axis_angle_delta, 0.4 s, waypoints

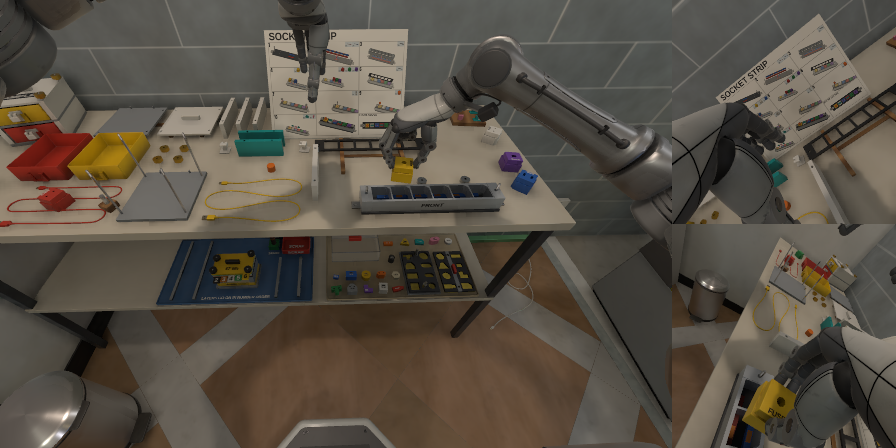R 645 -170 984, 0 1 -100, 23 97 1, 34, tips 15 26 134, 26 76 135, 7 77 135, -11 47 60. L 695 16 1138, 0 0 -100, -100 0 0, 104, tips 9 10 133, 25 -112 135, 7 -113 135, -11 -113 131. Base. Camera 135 -4 1364, 66 -2 -75, -3 -100 0

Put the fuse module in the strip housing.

right position: 0.0 0.9 0.1; rotation: 0.00 0.00 -1.00 16.6; gripper: 2.0; thumb: 0.1 2.8 -0.9; index: -0.3 -1.5 -0.4; middle: -0.1 -1.5 -0.5; ring: 0.0 0.0 0.0
left position: 0.0 0.0 0.0
base: 0.0 0.0 -0.1
